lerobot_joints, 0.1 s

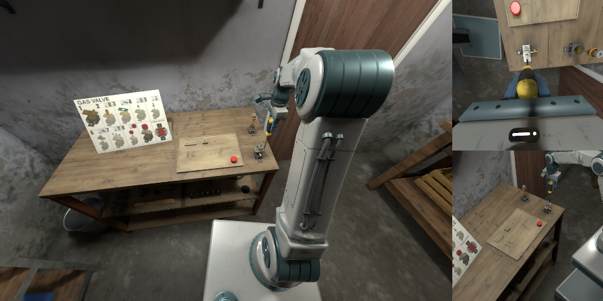R joints -4 21 -8 97 3 62 -105, 555 -19 224, 0 0 -100, 98 18 0, 32. Torso joints 524. Camera 1 156 691, 64 4 -77, 7 -100 0
{"j1.pos": -3.8, "j2.pos": 20.6, "j3.pos": -7.5, "j4.pos": 97.3, "j5.pos": 2.8, "j6.pos": 62.2, "j7.pos": -105.1, "grip.pos": 29, "t1.pos": 523.8}

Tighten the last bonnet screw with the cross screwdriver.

{"j1.pos": -0.7, "j2.pos": 20.6, "j3.pos": -3.3, "j4.pos": 97.2, "j5.pos": 1.2, "j6.pos": 62.1, "j7.pos": -133.5, "grip.pos": 21, "t1.pos": 523.3}
